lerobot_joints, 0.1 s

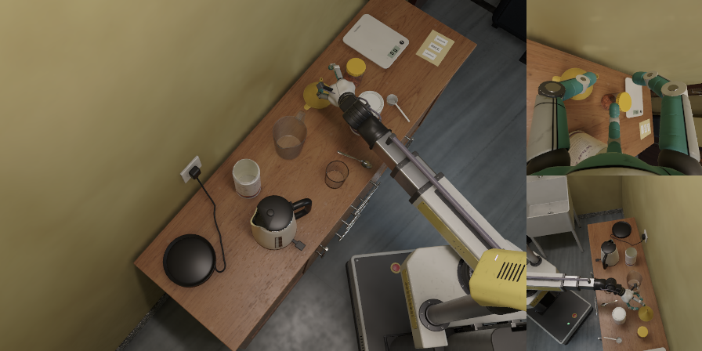R joints -32 72 76 -31 -37 104, 756 348 221, 84 15 -52, 36 -87 33, 60, tips 0 -38 147, 33 19 147, -33 19 147. Torso joints 669. Camera -104 641 1721, 34 -2 -94, -10 -99 -2
{"j1.pos": -31.9, "j2.pos": 71.7, "j3.pos": 76.0, "j4.pos": -31.4, "j5.pos": -37.4, "j6.pos": 104.4, "grip.pos": 42, "thumb_x.pos": 0.0, "thumb_y.pos": -37.6, "thumb_z.pos": 146.8, "index_x.pos": 32.9, "index_y.pos": 18.9, "index_z.pos": 146.7, "middle_x.pos": -32.9, "middle_y.pos": 19.1, "middle_z.pos": 146.7, "t1.pos": 669.1}

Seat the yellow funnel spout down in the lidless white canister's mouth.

{"j1.pos": -32.0, "j2.pos": 70.9, "j3.pos": 75.2, "j4.pos": -32.2, "j5.pos": -36.8, "j6.pos": 105.1, "grip.pos": 42, "thumb_x.pos": 0.0, "thumb_y.pos": -37.6, "thumb_z.pos": 146.8, "index_x.pos": 33.1, "index_y.pos": 18.8, "index_z.pos": 145.9, "middle_x.pos": -32.6, "middle_y.pos": 18.9, "middle_z.pos": 145.9, "t1.pos": 641.2}
